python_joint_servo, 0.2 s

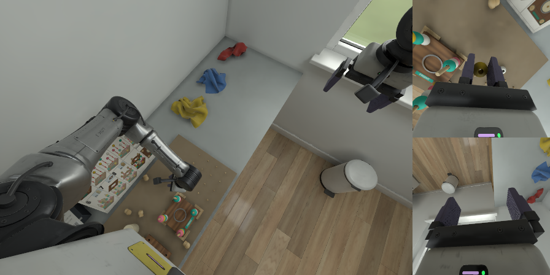R joints 97 23 -86 75 95 -98 53, 611 -109 1448, 0 0 -100, 0 100 0, 94. L joints 48 34 -116 107 53 -88 32, 217 225 972, -25 46 -85, 87 49 1, 27. Torso joints 746. Base. Camera 207 32 1790, 31 21 -92, 56 -83 0
right.servo_j([1.699, 0.394, -1.502, 1.317, 1.656, -1.715, 0.933])
right.gripper.move(0.094)
left.servo_j([0.845, 0.593, -2.029, 1.865, 0.925, -1.540, 0.551])
left.gripper.move(0.027)
torso.move(0.746)
base.move(0.000, 0.000, 0.000)

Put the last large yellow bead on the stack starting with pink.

right.servo_j([1.700, 0.395, -1.502, 1.317, 1.656, -1.715, 0.933])
left.servo_j([0.852, 0.580, -2.017, 2.020, 0.950, -1.649, 0.677])
left.gripper.move(0.021)
